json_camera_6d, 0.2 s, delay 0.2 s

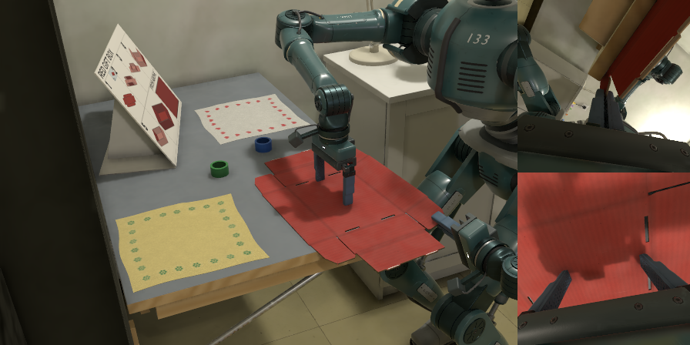R 167 32 1340, 6 87 49, -42 -42 81, 110. L 362 95 1202, -43 -41 80, -40 -71 -58, 3. Base. Camera 1488, -7 -87 -49
{"right": {"position": [0.167, 0.032, 1.340], "rotation": [-0.906, 0.255, -0.338, -0.418, -0.420, 0.806], "gripper": 0.110}, "left": {"position": [0.362, 0.095, 1.202], "rotation": [-0.812, 0.567, -0.137, -0.399, -0.711, -0.578], "gripper": 0.003}, "base": [0.000, 0.000, 0.000]}

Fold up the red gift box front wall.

{"right": {"position": [0.167, 0.036, 1.342], "rotation": [-0.905, 0.256, -0.339, -0.420, -0.421, 0.804], "gripper": 0.110}, "left": {"position": [0.357, 0.089, 1.196], "rotation": [-0.677, 0.736, 0.023, -0.601, -0.534, -0.595], "gripper": 0.004}, "base": [0.000, 0.000, 0.000]}
